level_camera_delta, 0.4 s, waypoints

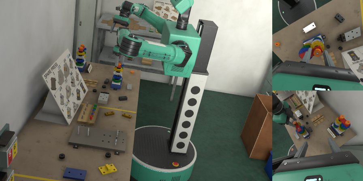R -39 669 2147, -28 82 -51, -88 0 48, 73. L 11 797 1907, 0 100 0, -63 0 -78, 42. Base. Camera 1771, 7 46 89, 99 -15 0

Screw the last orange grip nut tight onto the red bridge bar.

R500500500 L500495500500398500500 B500500500
